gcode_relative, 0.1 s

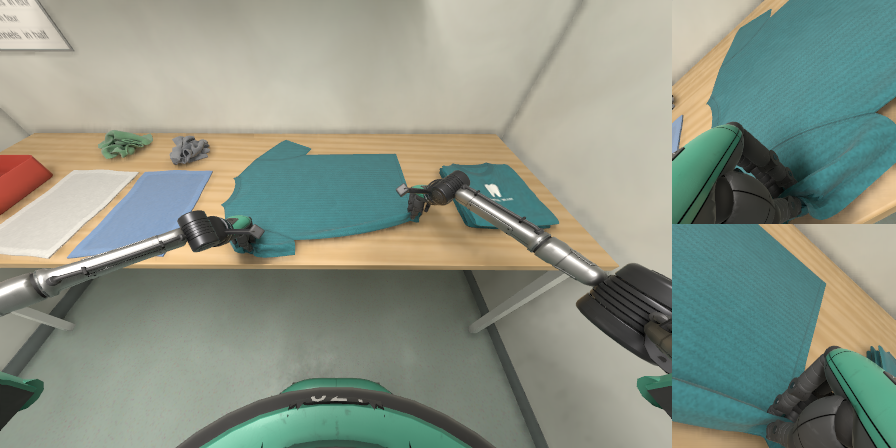R 610 -247 843, 0 0 -100, 100 -1 0, 0, tips 14 36 125, 21 51 126, 3 50 125, -12 47 122, -28 49 109. L 483 248 843, 1 -1 -100, -100 0 -1, 1, tips 14 -37 125, 21 -53 126, 4 -53 126, -13 -47 122, -27 -48 110. Base. Head 0 46. Camera 105 0 1371, 66 0 -76, 0 -100 0

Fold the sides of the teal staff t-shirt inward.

T1 G91 G1 X-9.8 Y0.3 Z-0.1 A0.0 B0.0 C0.0 S0.2
T2 G91 G1 X-7.9 Y-0.3 Z-0.5 A0.0 B0.0 C0.0 S0.0
